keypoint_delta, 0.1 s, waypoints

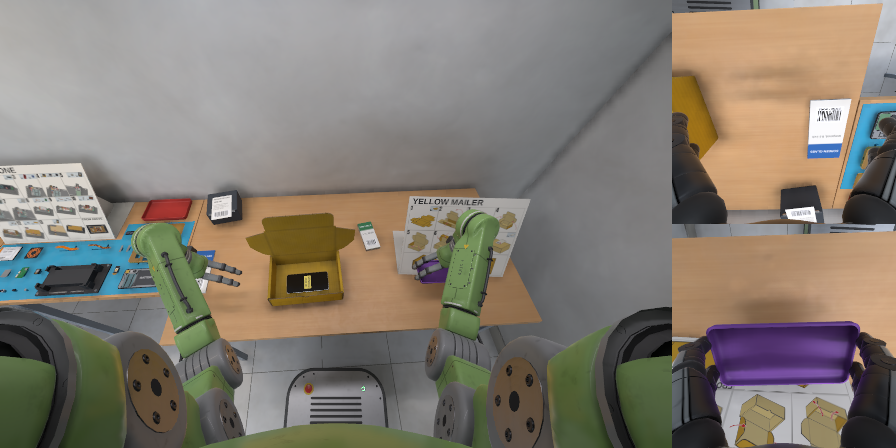R 347 759 341, 0 100 0, -100 0 -6, 126, tips 19 -84 141, 18 83 141, -18 83 141, -18 -84 140. L -398 735 301, 0 100 4, -100 0 0, 126, tips 19 101 127, 18 -102 129, -18 -101 129, -18 103 129. Base. Head 0 55. Camera 866, 0 82 57, 100 0 0

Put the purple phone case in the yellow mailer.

R501501500500500501500499501t500513505i500478508m500479508r500521508 L502500500498499500498500501t500500500i500500500m500499499r500499500 B505526500 E501500
